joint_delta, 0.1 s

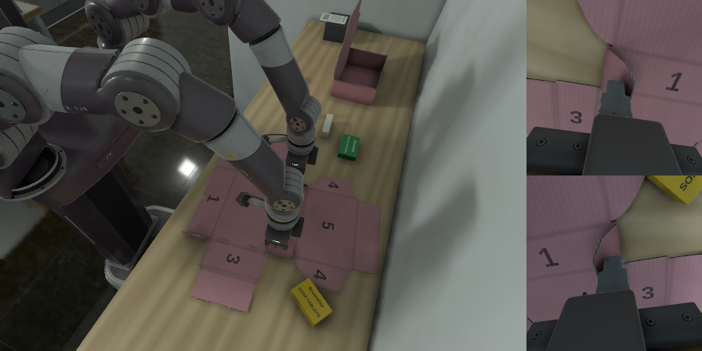R joints -10 52 26 67 0 34 10, 524 -107 59, 0 0 -100, 0 -100 0, 0. L joints -11 57 15 75 -1 32 12, 524 97 60, 1 0 -100, 0 -100 0, 0. Torso joints 749. Base. Camera 560 -401 714, -15 58 -80, 97 26 0

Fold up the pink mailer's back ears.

R478537496473504493519501 L478537499471503493519501 B500500500
